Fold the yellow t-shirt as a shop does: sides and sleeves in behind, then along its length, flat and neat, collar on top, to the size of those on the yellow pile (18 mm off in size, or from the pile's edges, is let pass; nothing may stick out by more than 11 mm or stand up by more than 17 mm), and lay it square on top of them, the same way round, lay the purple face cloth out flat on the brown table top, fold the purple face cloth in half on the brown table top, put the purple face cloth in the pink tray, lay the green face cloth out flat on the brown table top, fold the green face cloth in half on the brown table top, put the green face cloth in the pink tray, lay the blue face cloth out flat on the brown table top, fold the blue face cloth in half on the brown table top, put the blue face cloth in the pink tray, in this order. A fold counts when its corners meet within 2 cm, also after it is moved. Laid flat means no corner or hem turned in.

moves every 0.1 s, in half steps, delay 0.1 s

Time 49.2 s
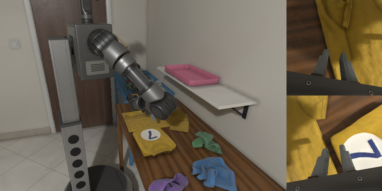C523 R526648511541590517509514401024e527591439 L510646591552585499486508401024e450574652

R597500472487506490500e441542481 L427494539494506504500
R588500477489504491500e446540494 L432496536494506504500
R580500482491504492500e451536503 L442498534495506502500
R564502488492504492500e462530508 L454500526495504502500
R546502494494502493500e472522510 L468500519497504501500
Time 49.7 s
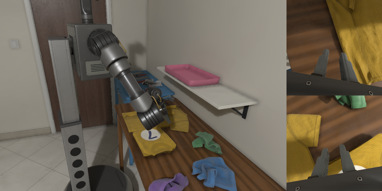C523 R548647504547588506506503400024e513601435 L493645600549587491480502402024e429570664

R528500496e486510507 L483500510
Re494504504
hold
hold
R500504515500502500526
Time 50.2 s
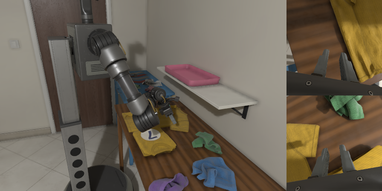C523 R554647503550587503505500400024e509604436 L488645603549587490478500402024e423568666

R497506532499502502500
R496508555498504504500
R498510571500504504500
R498514586500504504500
R496514592500504504500
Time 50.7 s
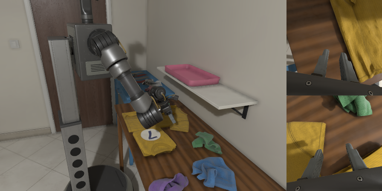C523 R554649513549587501503500400050e514604445 L488645603549587490478500402024e423568666

R495514594499504506500
R496514592501504507500
R496514592502504505500
R497514594500506504500
R497514594500506504500
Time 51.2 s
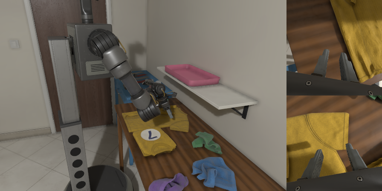C523 R553653536544590500499500400050e512609468 L488645603549587490478500402024e423568666

R497514594500504504500
R495514594500504504500
R495514594500504504500
R497514590502504505500
R498512582502504505500
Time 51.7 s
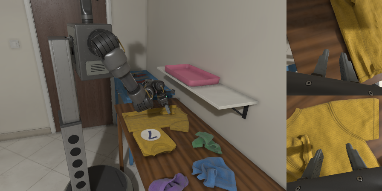C523 R552657559540591497494500400050e504609495 L488645603549587490478500402024e423568666

R498510562500504504500
R497506542
R500502522
hold
R500500500
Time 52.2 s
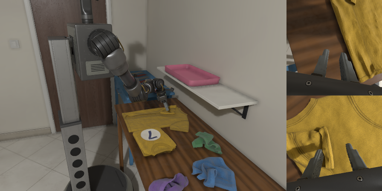C523 R552659573537593496492499400050e498604511 L488645603549587490478500402024e423568666

hold
hold
hold
Re510502487
Re517504475
Re521506472
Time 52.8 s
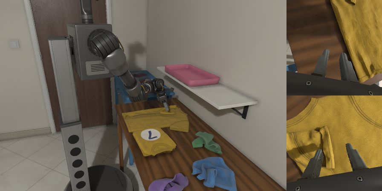C523 R552659573537593497492500400050e498604510 L488645603549587490478500402024e423568666

R501500498e517506475
Re516504478
R501500503502498501493e514502482
R503500512503494499500e509498493
R504500526503488499500e501496507
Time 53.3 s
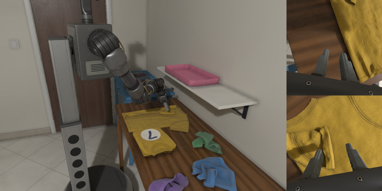C523 R552659573538593497492500400050e502605504 L488645603549587490478500402024e423568666

R506502542503480497500
R508508549504472495493
R508512549505470493500
R505514544508470492493
R505516535508468492500
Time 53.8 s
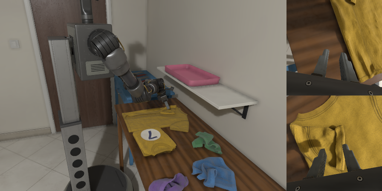C523 R554661583540591506510502401036e502603508 L488645603549587490478500402024e423568666

R504522526507470494493
R505534519503480497500
R503542514501490498493
R501540509
R498530506501500498494
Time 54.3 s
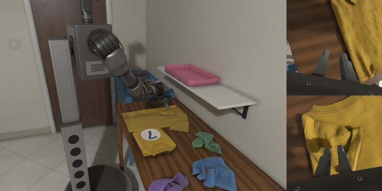C523 R555668589542589518530505405015e501603510 L488645603549587490478500402024e423568666

R499516502
R498504499502500501500
hold
R501500498500500500497
hold
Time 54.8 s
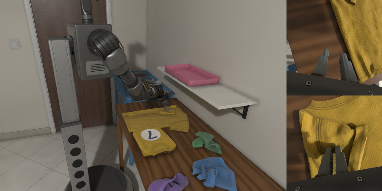C523 R554671590542589519530506405008e500602512 L488645603549587490478500402024e423568666

R500500500500500500507
R499500497
R499500493
R497500488
R496500483
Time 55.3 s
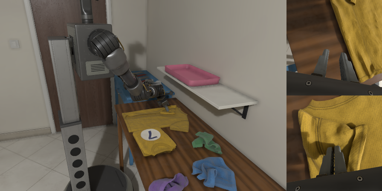C523 R554672590542589518530506405004e500603511 L488645603549587490478500402024e423568666

R495500476
R495500472
R494502467
R497500466
R495500465
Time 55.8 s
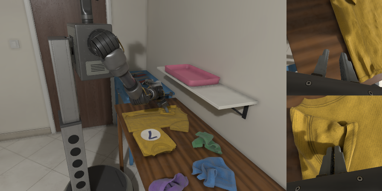C523 R553672584542589519530506405004e499607504 L488645603549587490478500402024e423568666

R495500465
R496500464
R498500464
R498500464498500499500
R497502466
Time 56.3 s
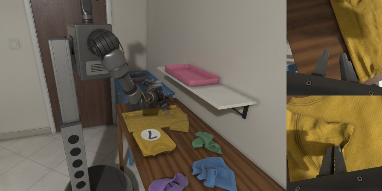C523 R552672575542589519530506405004e498611494 L488645603549587490478500402024e423568666

R500500465
R500500465
R500498465
R501494466
R503490468
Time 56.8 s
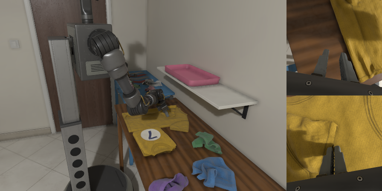C523 R552672566542589518530505405004e497614486 L488645603549587490478500402024e423568666

R503482473
R503476477
R504472480
R506470485
R507470490
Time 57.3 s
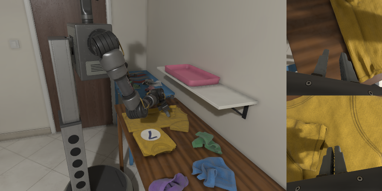C523 R553667560542589518530505405004e497615479 L488645603549587490478500402024e423568666

R507472494
R506474496
R505480498
R503484499
R502492501
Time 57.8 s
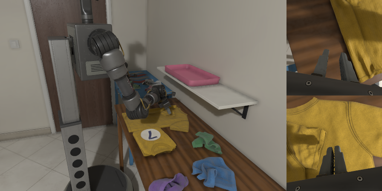C523 R554660558542589518530505405004e498615478 L488645603549587490478500402024e423568666

hold
hold
hold
R503498488500500500523 L491504490499496502493
R507494473501502498500 L480508474499492506500
R516492452502504496500 L469518456500488511500
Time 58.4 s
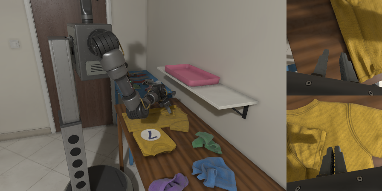C523 R555659558542589518530505405004e498615478 L488645602549587490479500402024e423569666

R523492436502506494500 L461524444501484513493
R529496426503508493500e501502437 L455534437501480518500
R530496424503508493500e499500435 L457536438503478519496
R533498423501508492500 L461542442503476519500
R535500422501508492500 L466546447503476519500e611526408
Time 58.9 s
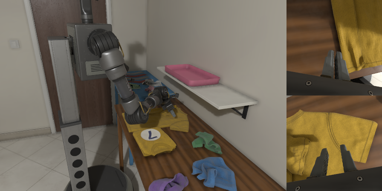C523 R560658543547586517525505403027e497616465 L478652589539592496493498400004e441576656

R539508423503510493500 L472552453501484513500e566528426
R541516428504510495500 L476554459
R543526436502510494500 L478558465
R542530446502510494500 L482554471
R538528457502510494500 L490546478e481526488
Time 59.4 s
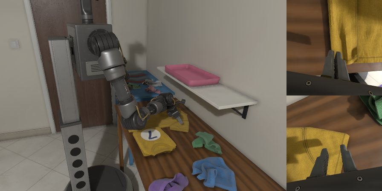C523 R570660524553583515518507402027e494616454 L472664577531595501505499400004e452585641

R530522469 L495532485500500500500e490514493
R516514483 L499518493e494504498
hold
hold
hold
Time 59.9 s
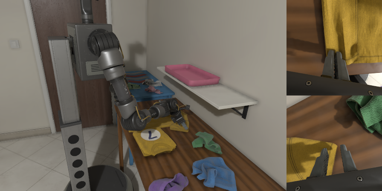C523 R576665517556582514514507401027e494615451 L470672574531595501505500400004e450589639

hold
hold
hold
L500498500
hold
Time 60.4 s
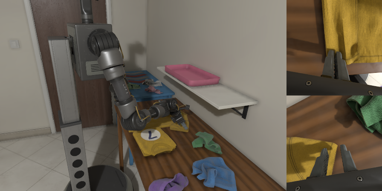C523 R576665517556582514514507401027e494615451 L470672574531595501505500400004e450589639

hold
hold
L501500498e483512499
Le454530502
Le428544502
Le416548497
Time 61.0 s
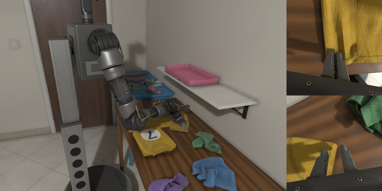C523 R576665517556582514514507401027e494616451 L470671574531595501504499400004e446591639

Le416546493
Le419544487
Le423540482
Le423538476
L500498500e427534473
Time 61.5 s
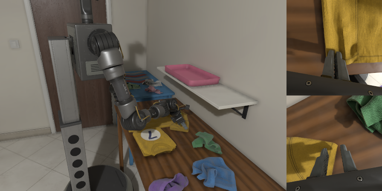C523 R576665518556582514514507401027e494616451 L470672574530595501504499400004e426603637

Le428532470
Le433528469
Le435524468
Le438522467
Le446518468
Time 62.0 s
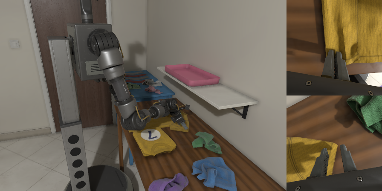C523 R576665518556582514514507401027e494615451 L470672574530595501505499400004e408610629

L502498496e470512479
L505500489e496506490
L510500481e516504494
L512502472503500499500e524504490
L512502466e526506485
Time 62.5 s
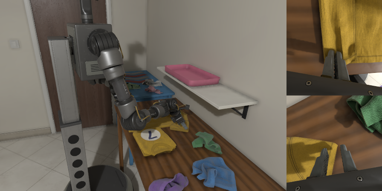C523 R576665518556582514514507401027e494616451 L471672572531595501505499400004e402614623

L509502463e525508482
L509500463e526508480
L509500463e526506479
L510500461
L510502461
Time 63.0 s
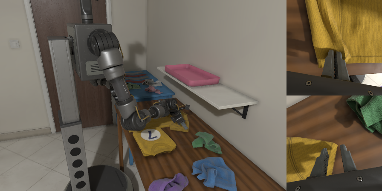C523 R576665518556582514514507401027e494616451 L473672563531595502505500400004e408615619

L510500461
L509498463
L511490463499500497500
L510484467
L509478473500500496500
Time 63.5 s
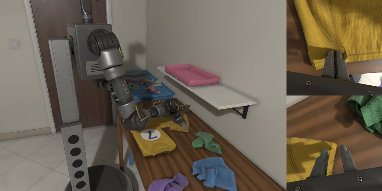C523 R576665518556582514514507401027e494616451 L476672554532595502505500400004e415617613

L506476476
L505478483
L503484488501500498500
L502492494
hold
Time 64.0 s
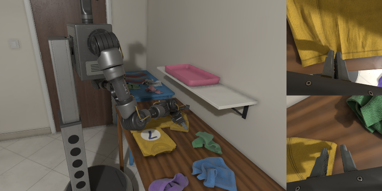C523 R576665517556582514514507401027e494616451 L478667549534594502505500400004e415618608

hold
hold
hold
L497498492499506497523
L494498484500512496500
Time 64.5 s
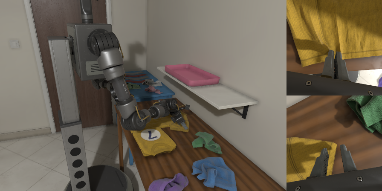C523 R576665518556582514514507401027e494616451 L478666548534594502505500400004e416618608

L492498473501518494500
L490498461501524494500
L492498451501528494500
L496500448501528492500
L501500446501528492500
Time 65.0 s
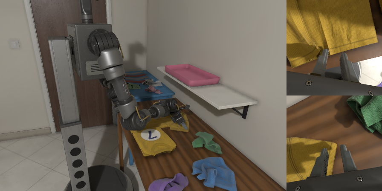C523 R576665518556582514514507401027e494616451 L476666539539592496486501401027e427615612

L504500445501530492500
L507500442501530492500
L510500441501530492500
L515502439499528491500e585462462
L519504441499526491500e583458457
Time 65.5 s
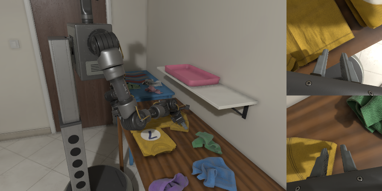C523 R576665518556582514514507401027e494616451 L477666525544589486462505408027e448607608

L519506450501520494500e567464459
L514506462500512496500e539478469
L507502479499506497500
hold
hold
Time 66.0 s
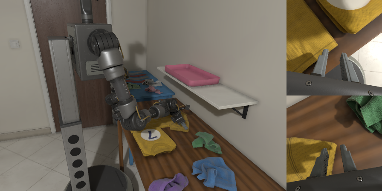C523 R576665517556582514514507401027e494615451 L481667516547586481451507413027e462600600

hold
hold
L500492511501504503540
L498484525500510504540
L498472547501516509540
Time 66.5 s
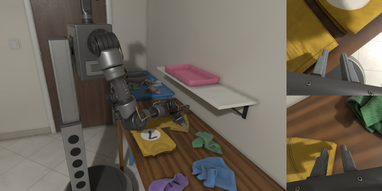C523 R576665517556582514514507401027e494615451 L481666517545587480449506414027e461601601

L498466562501522509540e465506561
L498466575502526512530e476492568
L501470581502528512500e498470571
L499482584503528512500
L497492588504528510500
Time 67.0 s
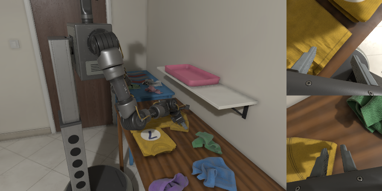C523 R576665518556582514514507401027e494615451 L481658534533590472433502426075e455600616

L499498591505530509500
L500502591506530507500
L499506591507530505500
L499512589507528503500
L500516587507528505500
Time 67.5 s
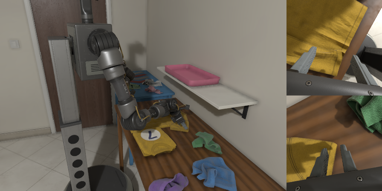C523 R576665518556582514514507401027e494615451 L480658556519594470416500446075e452589636

L501518579505526504500
L501518564505520504500
L501514544504514502500e491482522
L501508524e497488512
hold
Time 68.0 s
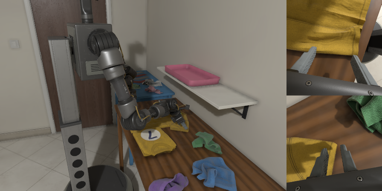C523 R576665518556582514514507401027e494615451 L480662572512595471408500462075e446583647

hold
hold
L498508488500510500500
L499518478500518500500
L499528471500526500500
L501534472500530500500
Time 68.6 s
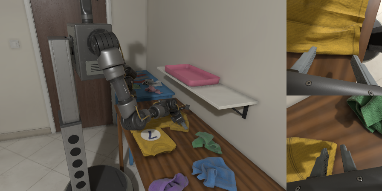C523 R576665518556582514514507401027e494615451 L480664571510595471405500467075e447583646

L502536481500524500500
L501532487500514500500
L500520496
L501508498
hold
